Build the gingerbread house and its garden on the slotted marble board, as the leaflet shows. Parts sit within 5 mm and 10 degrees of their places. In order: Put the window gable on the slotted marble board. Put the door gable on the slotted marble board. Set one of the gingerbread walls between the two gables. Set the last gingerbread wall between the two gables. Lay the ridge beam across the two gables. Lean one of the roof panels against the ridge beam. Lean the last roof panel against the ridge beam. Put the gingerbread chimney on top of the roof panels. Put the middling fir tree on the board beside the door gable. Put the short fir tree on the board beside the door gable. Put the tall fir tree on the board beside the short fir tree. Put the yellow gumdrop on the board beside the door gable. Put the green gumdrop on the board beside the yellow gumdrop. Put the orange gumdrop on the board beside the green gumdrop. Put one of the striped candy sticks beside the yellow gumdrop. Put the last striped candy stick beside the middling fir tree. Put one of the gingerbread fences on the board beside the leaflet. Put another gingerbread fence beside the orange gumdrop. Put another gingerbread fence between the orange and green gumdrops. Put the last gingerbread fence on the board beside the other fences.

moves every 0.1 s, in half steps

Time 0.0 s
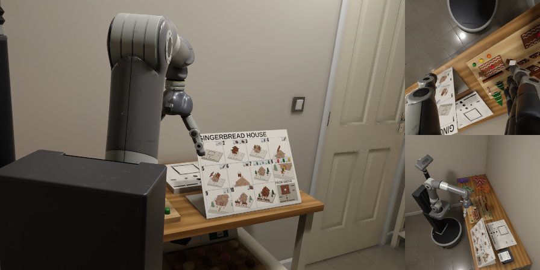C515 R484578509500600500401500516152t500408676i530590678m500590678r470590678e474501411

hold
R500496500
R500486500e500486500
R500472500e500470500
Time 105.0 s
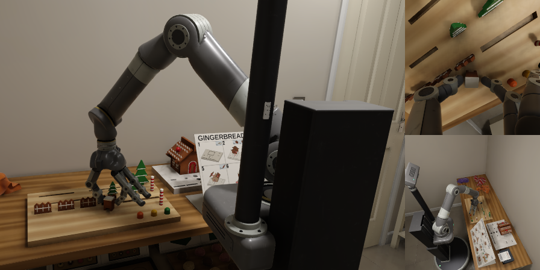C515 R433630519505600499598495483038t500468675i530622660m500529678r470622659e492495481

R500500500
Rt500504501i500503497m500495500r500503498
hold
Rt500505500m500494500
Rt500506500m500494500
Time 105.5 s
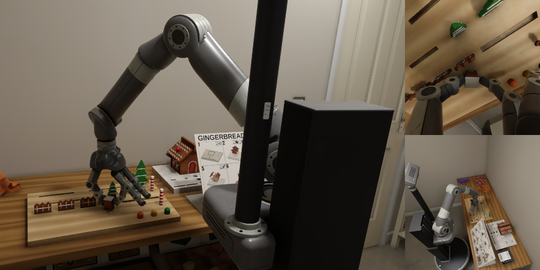C515 R433630519505600499598495483030t500471676i530621660m500525678r470624657e492495481

Rt500506500m500494500
Rt500502500m500494500
Rt500502499i500503497m500495498r500499501
Rt500505497i500499500m500491496r500494505
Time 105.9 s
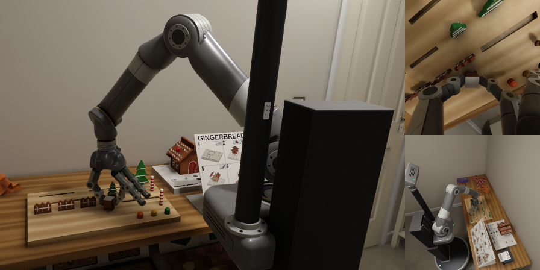C515 R433630519505600499598495483025t500474677i530621660m500521679r470624657e492495481

Rt500507497i500495504r500493506
Rt500508498i500493505m500491497r500492506
Ri500494504r500492506
Ri500497502r500492506
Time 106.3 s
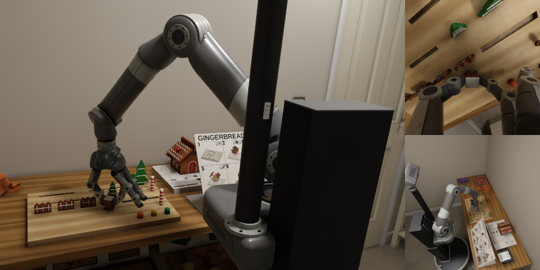C515 R433630519505600499598495483023t500475676i530607671m500521678r470614665e492495481

Rt500506498i500501500r500492505
R500496500i500502498r500492505
R500482500i500502499r500492505
R500466500i500498501r500492505
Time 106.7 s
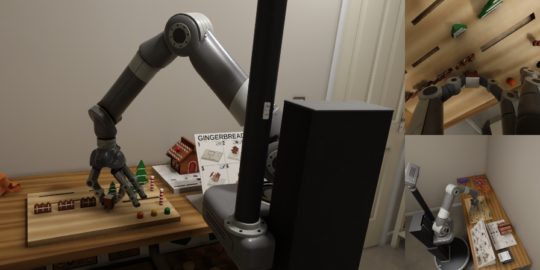C515 R433627519505600499598495483023t500475676i530608670m500521678r470604672e493494480

R502456501i500495503r500492504
R506452507i500497502r500493503
R514450522501498498500i500497502r500495502
R525452542501494498500
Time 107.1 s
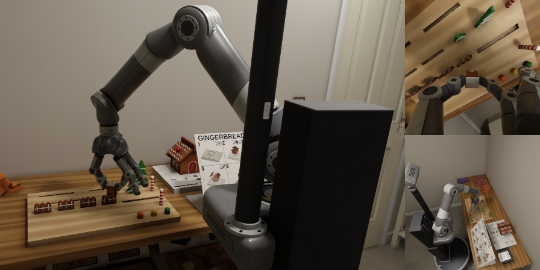C515 R435617522505600500599495485023t500475676i530604673m500521678r470596675e498489479

R540452567500488500500i500499500r500498501
R550452587498482499500
R556454594498480499500
R557454597500482500500i500497501
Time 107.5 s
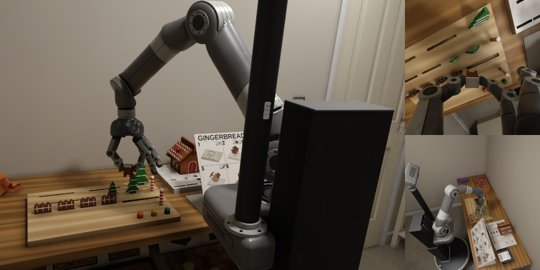C515 R446606541505600500600495498023t500475676i530603673m500521678r470595676e506486485

R558456598500484500500
R559458600500482500500i500495502
R559462602501482498500i500495502
R559464602501482498500
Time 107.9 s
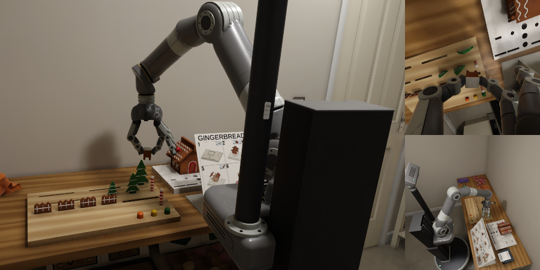C515 R459597563505600501599494512023t500475676i530597675m500521678r470595676e512485493

R560470603500482500500
R562474604500482500500
R562478604501482498500
R560482603501482498500
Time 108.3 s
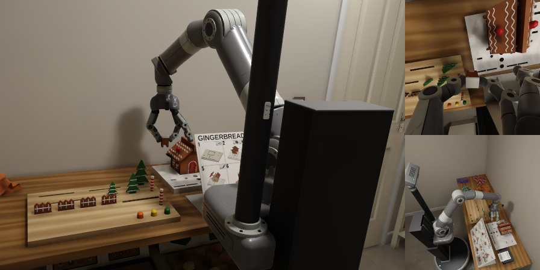C515 R473591586506600501596494526023t500475676i530596676m500521678r470595676e516488504

R561488606500482500500
R563490606502482501500
R562492604502480501500
R557494595502480501500
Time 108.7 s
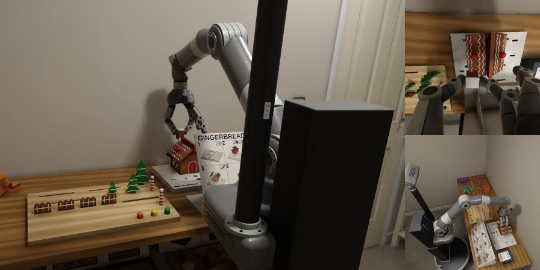C515 R485589607505600502592494538023t500475676i530596676m500521678r470595676e520496517

R548500582502484501500
R539506564500490500500
R524512540501494498500
R510516520
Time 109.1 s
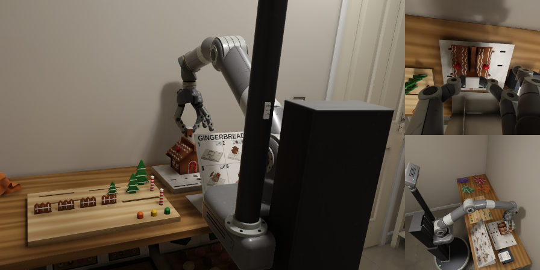C515 R494591622506600502588494547023t500475676i530596676m500521678r470595676e522505528

R503510508502500501500
hold
hold
hold
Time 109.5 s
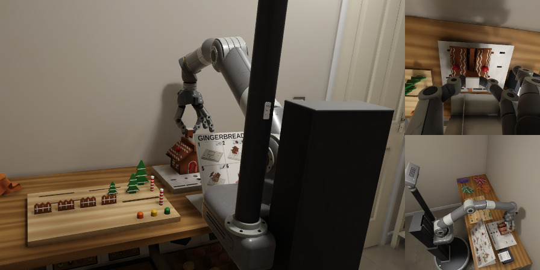C515 R494592622505600503588494547023t500475676i530596676m500521678r470595676e523506528

hold
hold
R501502498
R500506500501500498500
R498510499499500497500
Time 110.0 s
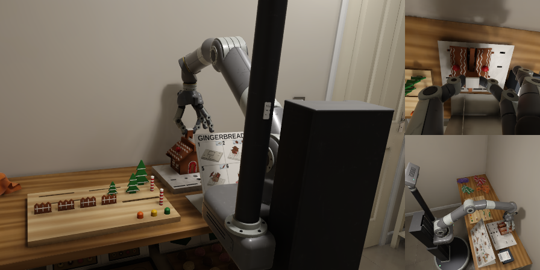C515 R494592622506600503588494547023t500475676i530596676m500521678r470595676e522506528

R500512500
R502512501
R502510501
R500510500
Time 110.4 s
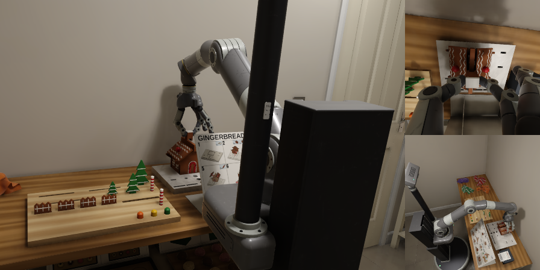C515 R494595622506600502588493547023t500475676i530596676m500521678r470595676e522508529

R498512499
R500512500
R500510500
hold
